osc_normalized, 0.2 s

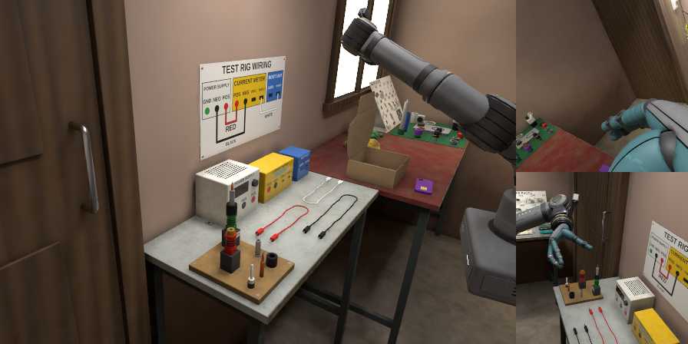R 449 -120 469, 32 -89 -34, -95 -29 -11, 81, tips 13 -10 103, 18 89 104, 3 90 105. Base. Camera 351 940 559, 35 -85 -38, -91 -40 5

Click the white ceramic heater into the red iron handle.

[0.003, 0.003, -0.001, 0.000, 0.000, 0.000, -1.00, 0.000, 0.000, 0.000, 0.000, 0.000, 0.000, 0.000, 0.000, 0.000, 0.153, 0.284, 0.000]
